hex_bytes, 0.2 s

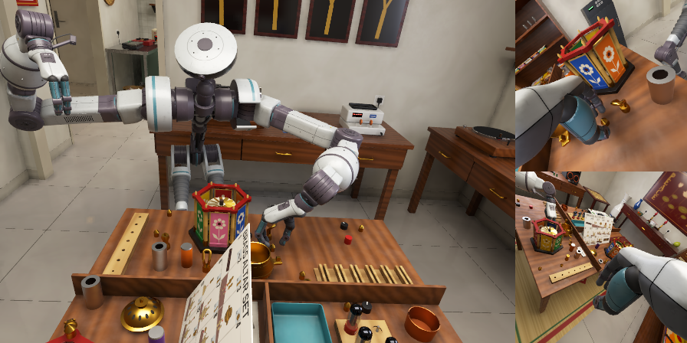R -583 321 998, 0 100 0, 58 0 -81, 24, tips 21 35 153, 30 80 155, 6 81 154. L 112 682 872, 0 100 1, 100 0 3, 32, tips 22 -32 154, 30 -84 155, 6 -84 154. Base. Camera 1475, 4 44 90, 100 -8 0

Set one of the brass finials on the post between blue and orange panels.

800800800800800800CB78008008008008008008008008008047FF8B7800800800BA9800800800800800800800800800800800800
